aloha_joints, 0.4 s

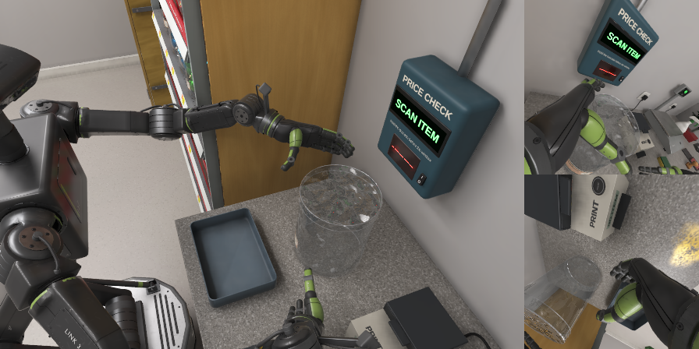R joints 54 59 -17 67 -86 97 -73, 545 -421 148, 39 90 -19, 9 -24 -97, 77, tips 15 1 125, 21 93 126, 4 93 125, -12 94 122, -28 95 107. L joints 79 -8 -44 53 56 -42 73, 658 -207 273, 2 -95 -31, -100 -2 0, 96, tips 15 36 106, 21 -130 107, 4 -130 108, -13 -131 104, -31 -125 83. Torso joints 398. Camera 337 -715 835, 23 66 -71, 94 -33 0
[1.376, -0.132, -0.776, 0.930, 0.971, -0.734, 1.270, 1.00, 0.015, 0.036, 0.106, 0.021, -0.130, 0.107, 0.004, -0.130, 0.108, -0.013, -0.131, 0.104, -0.031, -0.125, 0.083, 0.940, 1.031, -0.295, 1.168, -1.496, 1.699, -1.271, 0.80, 0.015, 0.001, 0.125, 0.021, 0.093, 0.126, 0.004, 0.093, 0.125, -0.012, 0.094, 0.122, -0.028, 0.095, 0.107, 0.398]

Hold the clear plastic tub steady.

[1.314, -0.051, -0.908, 1.149, 0.586, -0.734, 1.779, 1.00, 0.015, 0.036, 0.107, 0.021, -0.130, 0.107, 0.004, -0.130, 0.108, -0.013, -0.131, 0.104, -0.031, -0.125, 0.084, 1.018, 0.935, -0.328, 1.036, -1.520, 1.677, -1.219, 0.80, 0.015, 0.001, 0.125, 0.021, 0.093, 0.126, 0.004, 0.093, 0.125, -0.012, 0.094, 0.122, -0.028, 0.095, 0.107, 0.398]
